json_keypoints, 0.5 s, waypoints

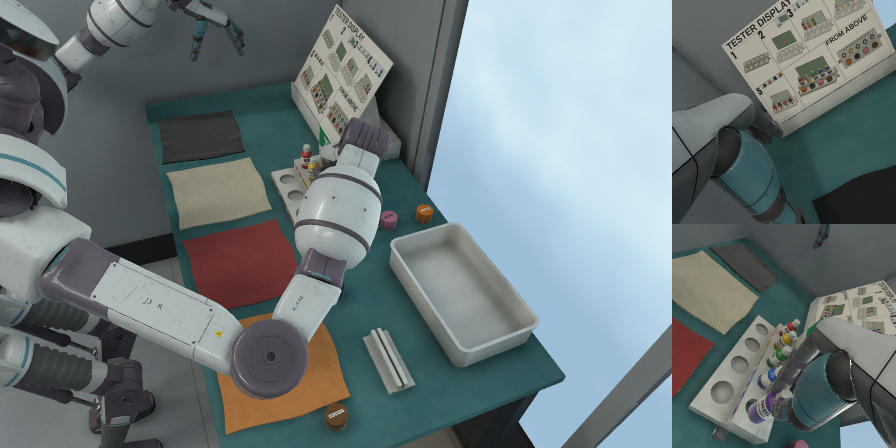R 722 -80 177, 12 3 -99, 2 100 3, 8, tips 21 42 154, 30 70 156, 6 71 154. L 584 573 239, 0 0 -100, -100 0 0, 119, tips 21 13 152, 30 -130 154, 6 -130 154. Base. Camera 347 -915 968, 29 65 -70, 93 -37 4
{"right": {"points": [708.2, -83.1, 295.9, 721.9, -93.6, 176.3, 722.3, -65.7, 177.2], "thumb": [21.1, 42.1, 153.6], "index": [30.3, 70.0, 155.7], "middle": [5.9, 70.7, 154.2]}, "left": {"points": [584.3, 572.4, 358.7, 514.7, 572.5, 238.7, 653.7, 572.5, 238.6], "thumb": [21.4, 13.5, 151.9], "index": [29.9, -129.6, 153.6], "middle": [5.8, -130.1, 154.5]}, "base": [0.0, 0.0, 0.000]}

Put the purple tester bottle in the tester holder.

{"right": {"points": [714.1, -62.5, 267.6, 728.3, -68.6, 148.1, 728.7, -48.7, 148.8], "thumb": [25.4, 59.0, 148.6], "index": [29.5, 58.4, 151.2], "middle": [5.5, 67.5, 152.9]}, "left": {"points": [584.1, 572.3, 358.3, 514.5, 572.3, 238.4, 653.5, 572.3, 238.3]}, "base": [-0.1, -0.1, 0.000]}
